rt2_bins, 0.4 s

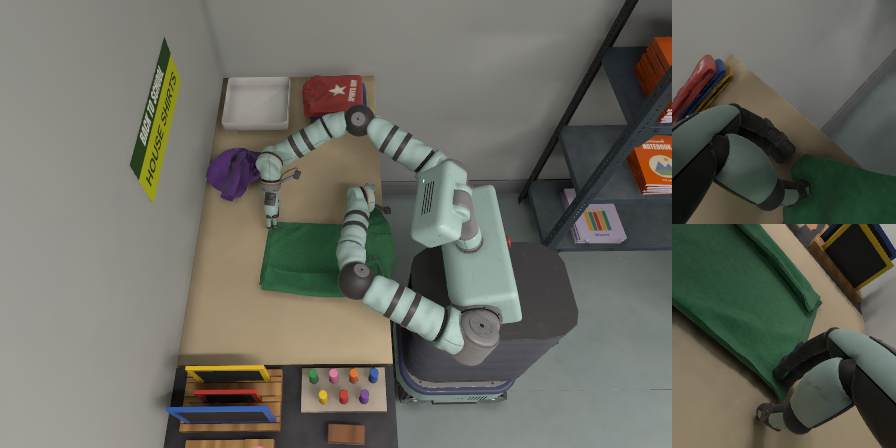R 652 -222 814, 0 0 -100, 15 99 0, 27, tips 12 19 104, 18 59 105, 4 59 105. L 351 -278 814, -8 -2 -100, 13 99 -3, 27, tips 12 -20 104, 18 -59 105, 3 -59 105. Base. Camera 451 588 2129, 1 -52 -86, -100 1 -1

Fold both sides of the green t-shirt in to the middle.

0 128 129 128 128 128 128 193 128 131 128 128 124 128 128 125 128 128 129 129 128 128 128 198 129 123 128 128 132 128 128 131 129 128 128 128
